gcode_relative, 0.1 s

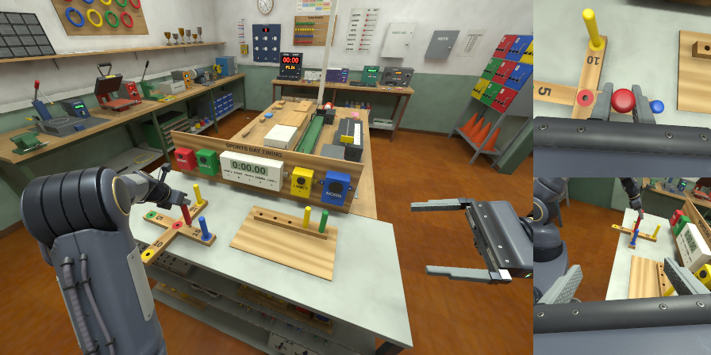R 344 -228 430, 14 93 -35, 95 -3 30, 110. L 568 434 203, 60 -8 -79, -13 -99 0, 24. Base. Camera 59 16 733, 80 15 -59, 18 -98 0

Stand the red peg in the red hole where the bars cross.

T2 G91 G1 X-9.7 Y5.6 Z0.2 A0.3 B0.0 C0.8 S0.0
